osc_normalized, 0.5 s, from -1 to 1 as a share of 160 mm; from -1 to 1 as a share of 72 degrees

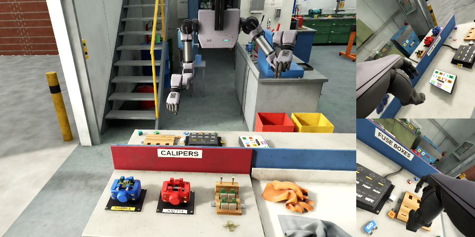R 487 -273 184, 3 1 -100, 99 -13 3, 30, tips 15 16 110, 24 77 111, 5 44 74, -11 40 66, -27 38 60. L 500 331 447, 0 0 -100, -90 44 0, 48, tips 15 -15 124, 23 -79 126, 5 -78 125, -11 -40 66, -27 -38 60. Base. Camera 1950 -102 884, -89 -10 -45, -9 100 -3

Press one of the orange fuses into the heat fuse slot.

[0.040, 0.022, -0.031, -0.003, -0.003, -0.005, 0.53, 0.004, 0.013, -0.004, 0.000, -0.019, -0.005, 0.000, 0.000, 0.007, -0.001, 0.000, 0.000, -0.002, 0.000, 0.000, 0.000, 0.000, 0.000, 0.000, 0.000, 0.000, 0.53, 0.000, -0.045, 0.001, -0.003, 0.062, 0.001, 0.000, 0.064, 0.001, 0.000, 0.000, 0.000, 0.000, 0.000, 0.000, 0.000, 0.000, 0.000]
